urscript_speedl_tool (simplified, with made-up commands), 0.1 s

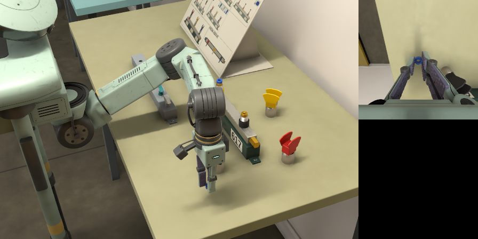R 36 851 849, 0 100 -1, -34 1 94, 16. Base. Camera 921, -3 61 79, 100 5 0

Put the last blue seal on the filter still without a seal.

speedl(in_tool([-0.152, 0.151, -0.161, 0.00, 0.00, 0.00]), a=5)
rq_move(230)
set_base([0.000, 0.000, 0.00])
